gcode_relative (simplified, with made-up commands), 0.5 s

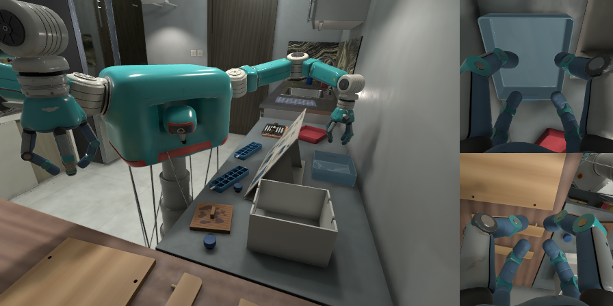R 343 -361 299, 0 0 -100, 0 100 0, 26, tips 0 -20 121, 19 0 120, 0 19 120, -19 0 120. L 410 517 180, -1 0 -100, -23 -97 0, 54, tips 0 34 123, 33 0 123, 0 -33 123, -33 0 123. Base. Camera 798 -376 504, -69 59 -42, 63 77 4

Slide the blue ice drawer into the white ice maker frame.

T1 G91 G1 X0.0 Y0.0 Z0.0 A0.0 B0.0 C0.0 S34.6
T1 M100 (thumb) 0.0 0.1 -0.4
T1 M100 (index) -0.8 0.0 0.0
T1 M100 (middle) 0.0 -0.8 0.0
T1 M100 (ring) 0.8 0.0 0.0
T2 G91 G1 X-43.0 Y92.4 Z-55.2 A-0.6 B0.2 C0.0 S53.9
